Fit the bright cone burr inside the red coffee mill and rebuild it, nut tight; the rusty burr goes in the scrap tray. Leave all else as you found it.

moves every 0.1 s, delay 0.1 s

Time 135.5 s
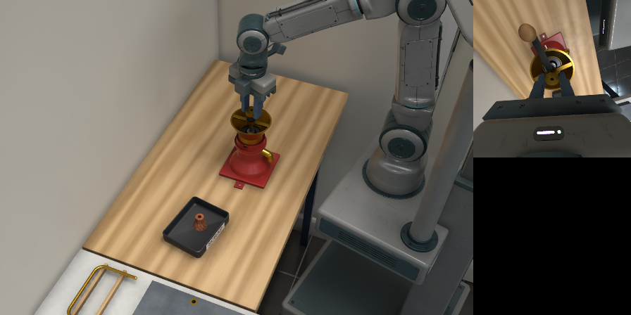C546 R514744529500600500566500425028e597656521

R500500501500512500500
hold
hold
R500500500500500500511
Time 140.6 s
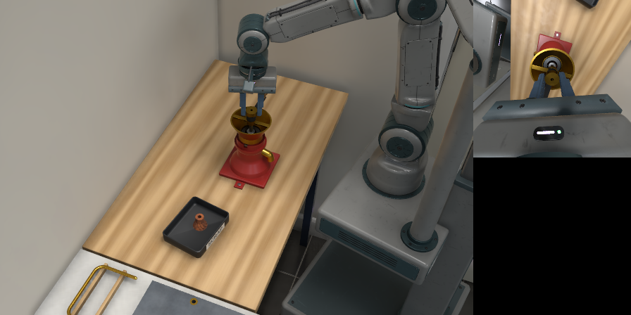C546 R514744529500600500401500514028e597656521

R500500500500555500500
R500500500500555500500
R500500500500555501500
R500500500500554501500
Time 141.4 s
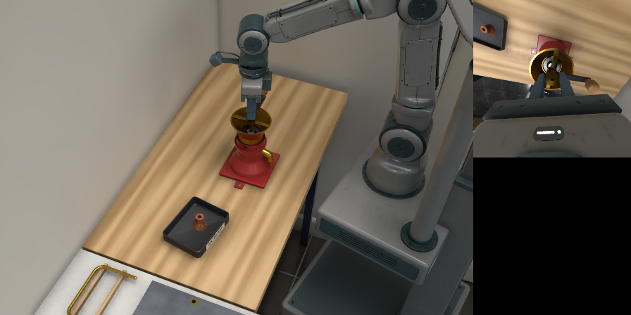C546 R515744529500600500519500598028e597656521

R500500500500555500500
R500500500500555501500
R500500500500555501500
R500500500500555500500
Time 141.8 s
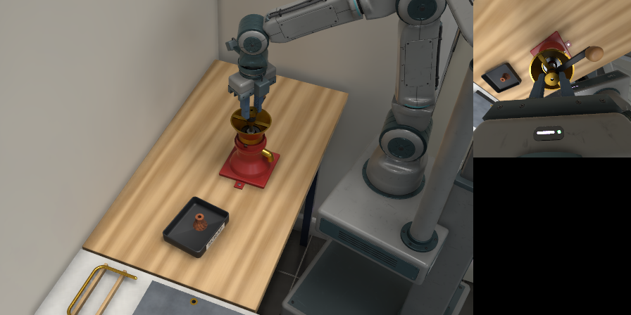C546 R515744529500600500584500554028e597656521

R500500501499555500500
R500500501499555500500
R500500501500555500500
R500500501500555500500
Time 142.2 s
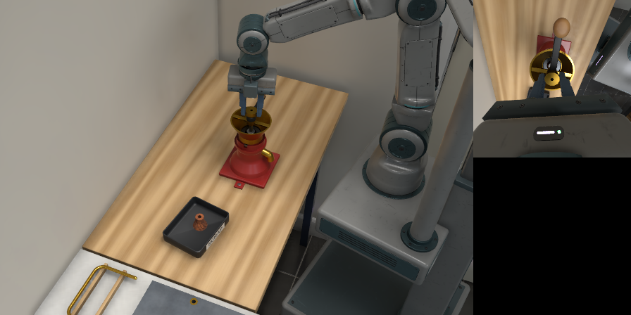C546 R514744529500600500597500477028e597656521

R500500500500555500500
R500500500500551500500
R500500500500532500500
R500500500500512500500
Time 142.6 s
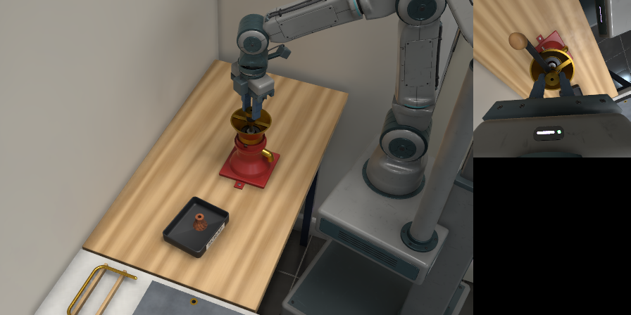C546 R514744529500600500552500415028e597656521

hold
hold
R500500500500500500511
hold
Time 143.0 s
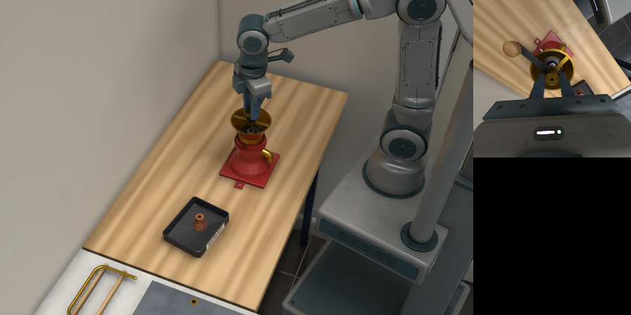C546 R514744529500600500543500409028e597656521

hold
hold
R500500501500496500500
R500500501500478500500
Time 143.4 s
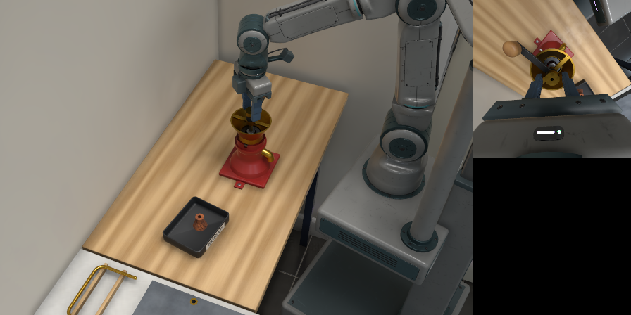C546 R514744529500600500543500410039e597656521

R500500500500458500500
R500500500500447500500
R500500500500445500500
R500500500500445500500
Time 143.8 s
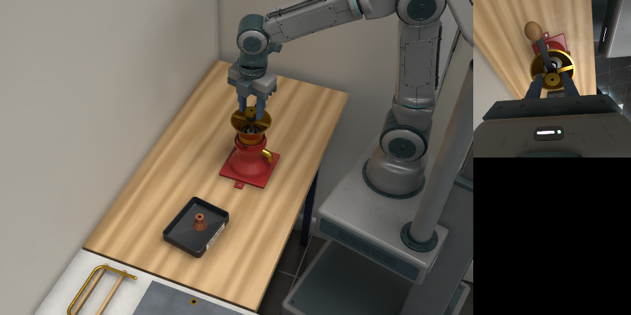C546 R514744529500600500587500451039e597656521

R500500500500445500500
R500500500500445500500
R500500500500445500500
R501500500500445500500
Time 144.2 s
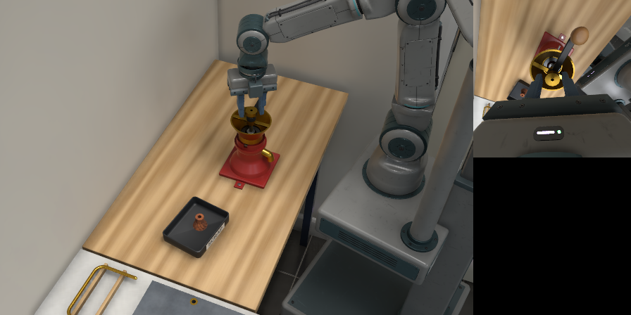C546 R514744529500600500596500530039e597656521

R501500500500446500500
R500499500500446500500
R500499500500445500500
R500500500500445500500
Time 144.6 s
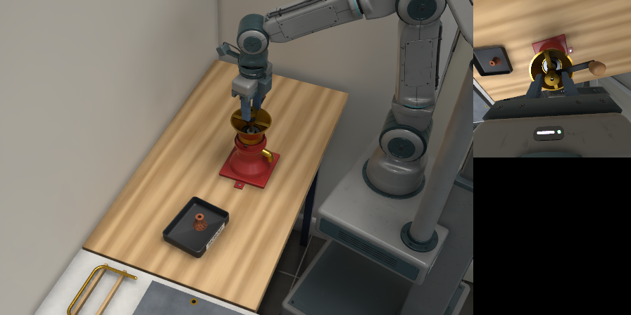C546 R514744529500600500545500589039e597656521

R500500500501445500500
R500500500501445500500
R500500500500445500500
R500500500500445500500
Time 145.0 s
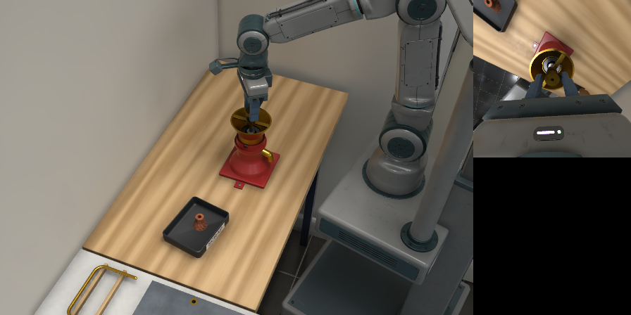C546 R514744529500600500466500594039e597656521

R500500501500445500500
R500499500500446500500
R500499500500446500500
R500500500500445500500
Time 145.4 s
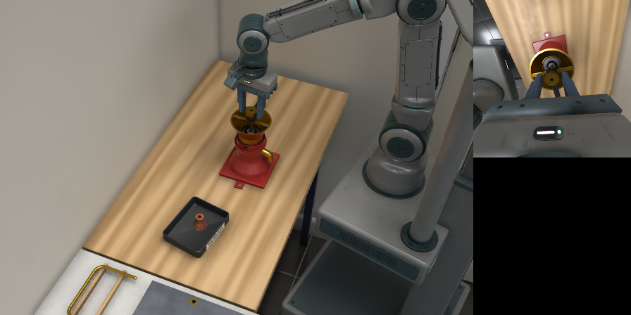C546 R514744529500600500409500541039e597656521

R500500500500445500500
R500500500500445500500
R500500500500445500500
R501500500500445500500
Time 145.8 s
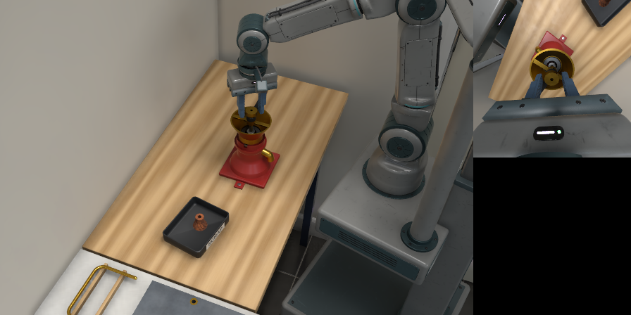C546 R514744529500600500408500462039e597656521

R500500500500449500500
R500500500500468500500
R500500501500488500500
hold
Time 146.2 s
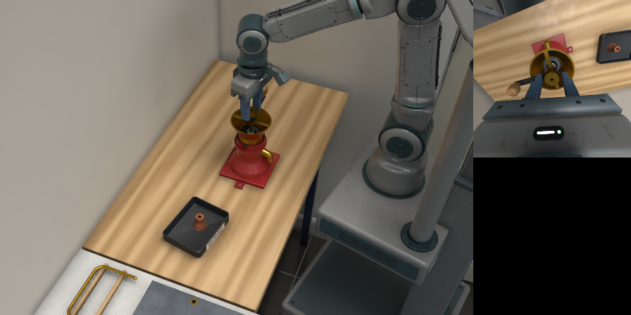C546 R514744529500600500444500417039e597656522

R500500500500500501461
hold
hold
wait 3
R500500500500523500500
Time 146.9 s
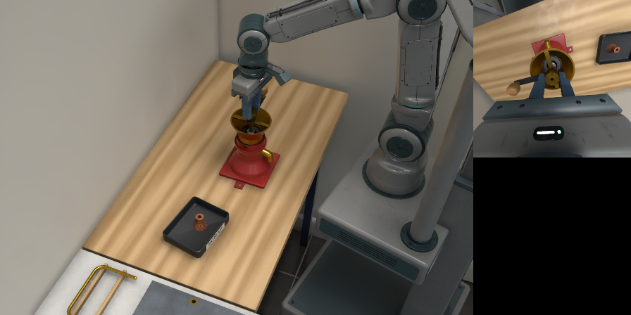C546 R514744529500600500445500416029e597656521

R500500500500547500500
R500500500500556500500
R500500500500556500500
R500500500500556500500
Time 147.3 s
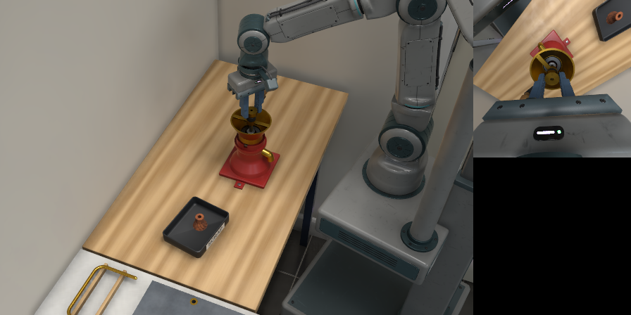C546 R514744529500600500410500457029e597656521

R500500500499556500500
R500500500499557500500
R500500500500557500500
R500500500500556500500
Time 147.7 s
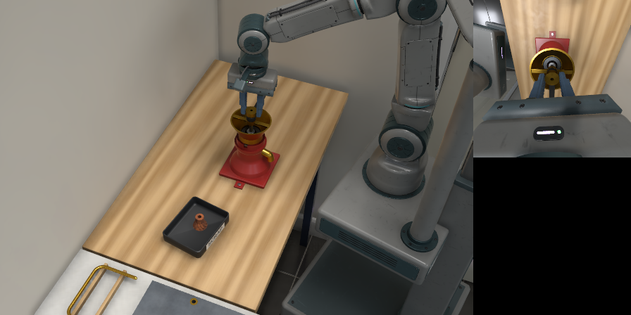C546 R515744529500600500407500537028e597656521

R499500500500556500500
R499500500500557500500
R499500500500557500500
R499500500500556501500
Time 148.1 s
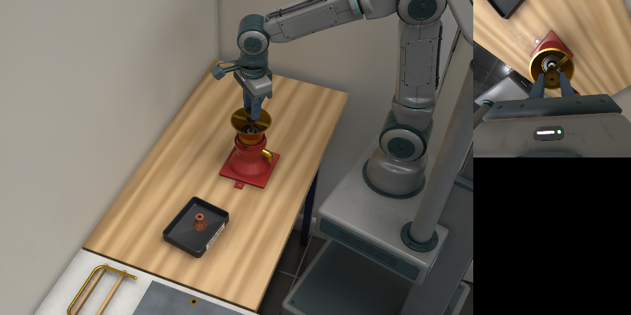C546 R515744529500600500465500594028e597656521

R499500500500556501500
R499500500500557501500
R499500500500557500500
R499500501500556500500
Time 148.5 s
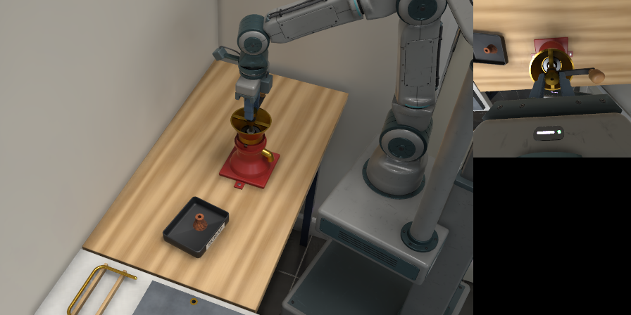C546 R515744529500600500546500589028e597656521

R499500501500555501500
R499500501500546501500
R500500501500536501500
R500500501500527500500
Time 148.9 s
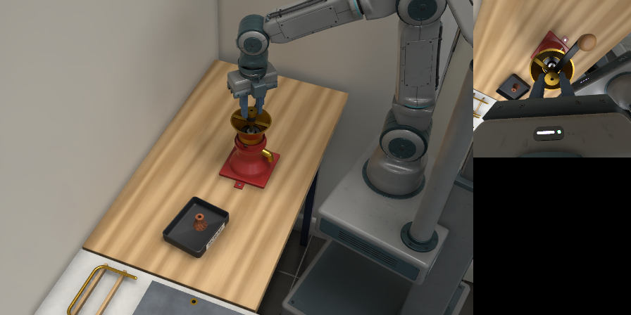C546 R515744529500600500595500532028e597656521

R500500501500521500500
R500500501500516500500
R500500501500512500500
R500500501500507500500
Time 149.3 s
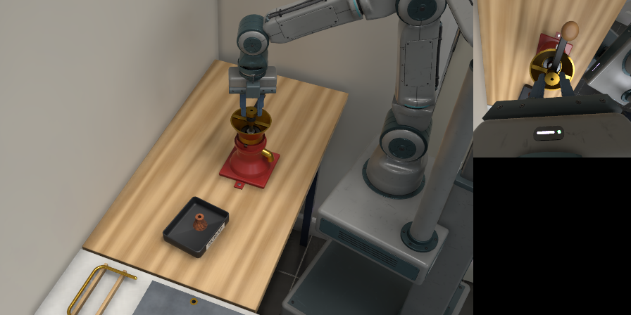C546 R514744529500600500600500500028e597656521

hold
hold
R500500500500512500500
R500500500500523500500
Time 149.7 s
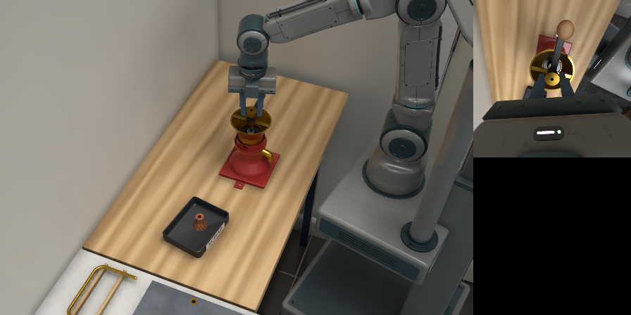C546 R514744529500600500600500494028e597656521

R500500500500527500500
R500500500500527501500
R500500500500526501500
R500500500500522500500
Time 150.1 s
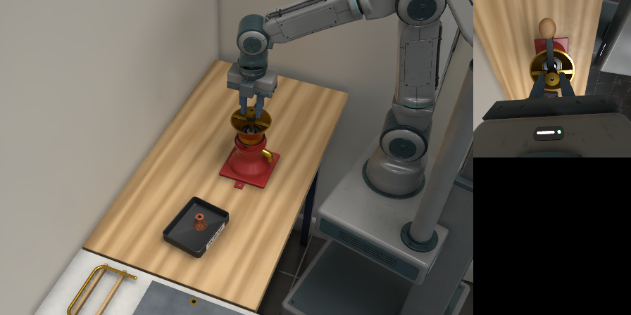C546 R514744529500600500592500461029e597656521

R500500500500514500500
hold
hold
R500500501500500500517
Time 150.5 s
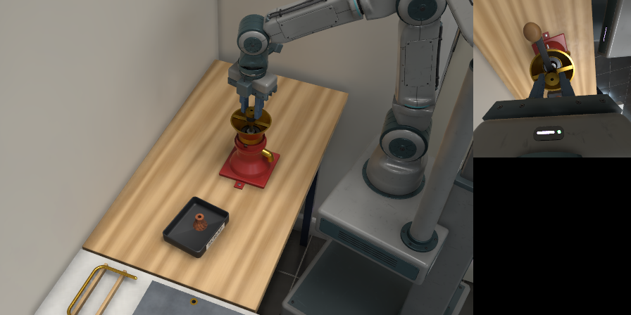C546 R514744529500600500582500442029e597656521

hold
hold
hold
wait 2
R500491500
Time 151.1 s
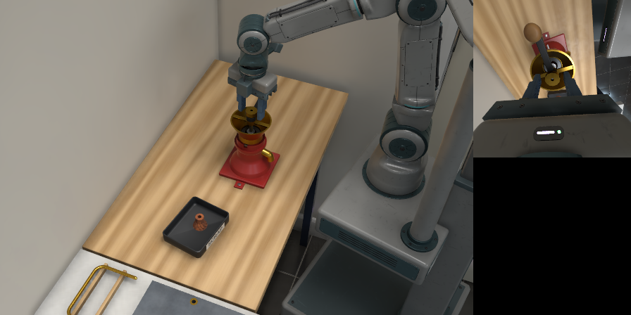C546 R514744529500600500582500442046e597656521

R500481500
R501468500
R501461500
R500463500
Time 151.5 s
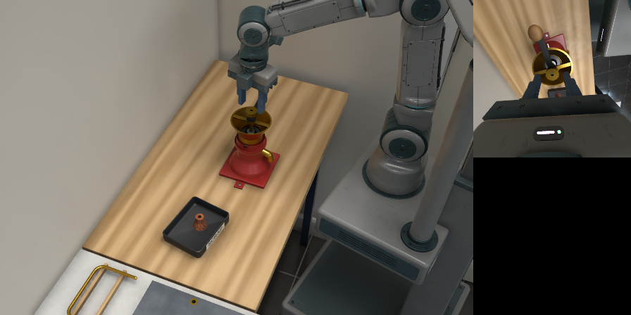C546 R514737529500600500582500442046e599655520

R500471500
R500484500
hold
R500500500
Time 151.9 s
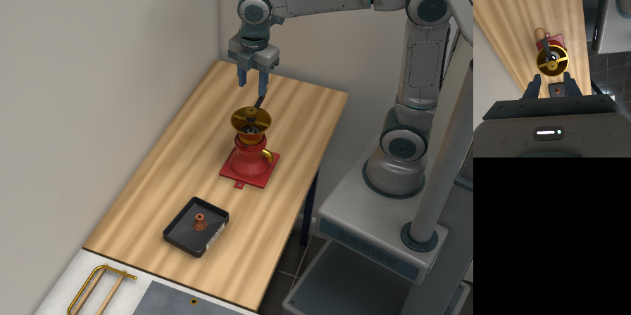C546 R515724529500600500582501442046e602655519

hold
hold
hold
hold
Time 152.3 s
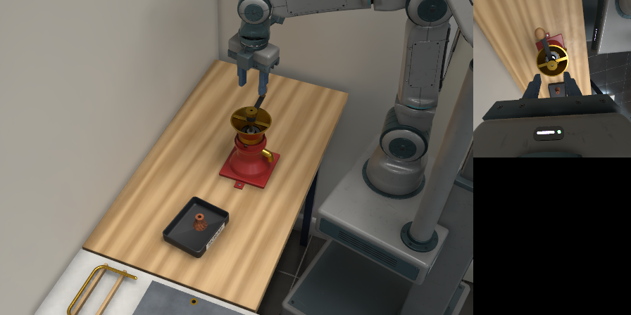C546 R515724529500600500582500442046e602655519

hold
hold
hold
hold
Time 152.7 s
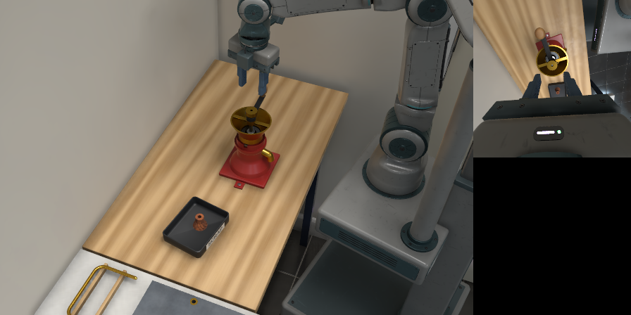C546 R515724529500600500582500442046e602655519

done
